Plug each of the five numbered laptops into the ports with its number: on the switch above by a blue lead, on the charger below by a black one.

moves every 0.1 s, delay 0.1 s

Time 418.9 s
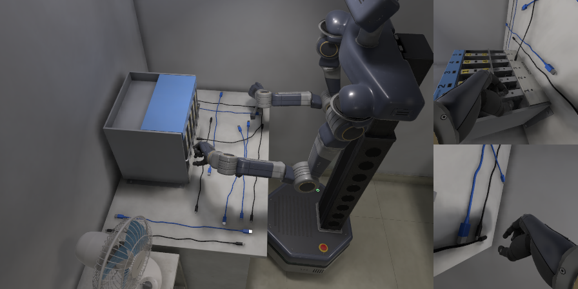C550 R553792576550566556427498568009t515529624i515564625m506543574r490540566l479539560e624759525 L473774459429569512489505401009t515470624i515436626m507456574r490460566l479461560e577758424

R496477501491500508500 L503500507500503501500
R501480504491500508500 L501500507
R508484508493500507500 L500500505500502500500
R511489507495500505500 L499499503
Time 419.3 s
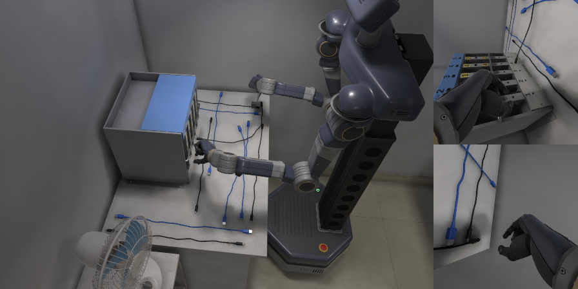C550 R552784577542578546427499568009t515530625i515564625m506543574r490540566l479539560e625758524 L474774462429569514486505401009t515470624i515436626m507456574r490460566l479461560e577758424

R512494505496500504500 L499499502
R508498503
hold
hold
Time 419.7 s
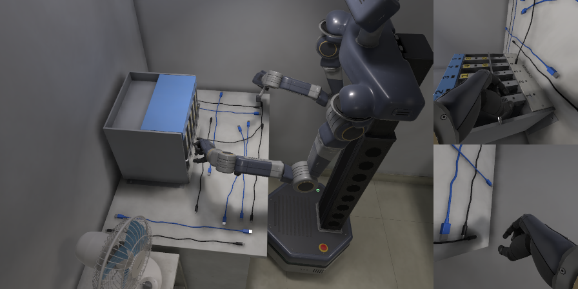C550 R555782578538582543427498568009t515530625i515564625m506543574r490540566l479539560e629757520 L473774462429569515485505401009t515470624i515436626m507456574r490460566l479461560e576758424

hold
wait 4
R499497489501496500500
R498495477502492499500
R501494472502488498500
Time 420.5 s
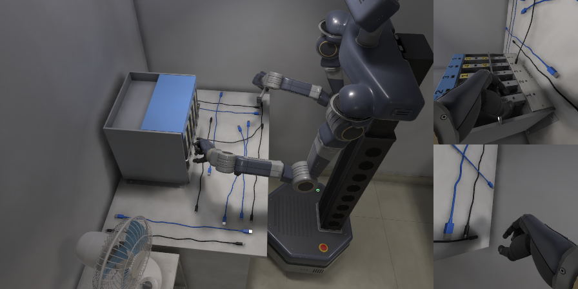C550 R555781575537581545424498565009t515530625i515564625m506543574r490540566l479539560e630756520 L473774462429569515485505401009t515470624i515436626m507456574r490460566l479461560e576758424

R505494473501485499500
R507495482501483500500
R506497493500483500500
R504499504499483500500
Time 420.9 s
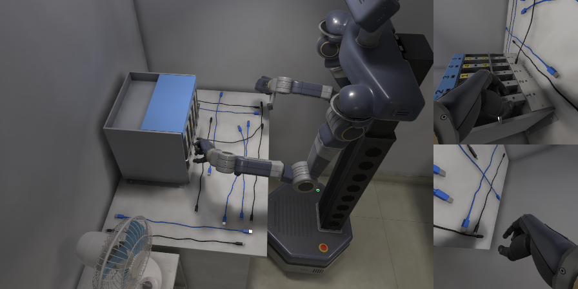C550 R556779566526580554411498545009t515530625i515564625m506543574r490540566l479539560e641752518 L473774462429569515485505401009t515470624i515436626m507456574r490460566l479461560e576758424

R501500513498483501500
R498501519498483501500
R497502521499484501500
R499504517499485501500
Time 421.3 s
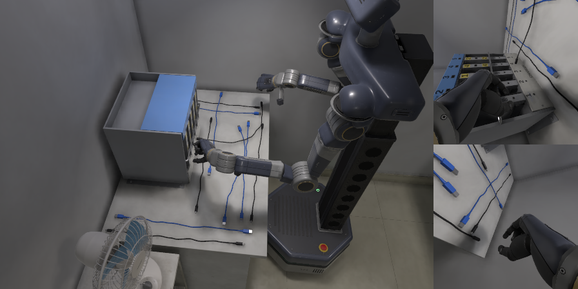C550 R555779572511581557402499521009t515530625i515564625m506543574r490540566l479539560e648747517 L473774462429569515485505401009t515470624i515436626m507456574r490460566l479461560e576758424

R501505513499487500500
R502504509500490500500
R503504505500493501500
R502502502e502498500
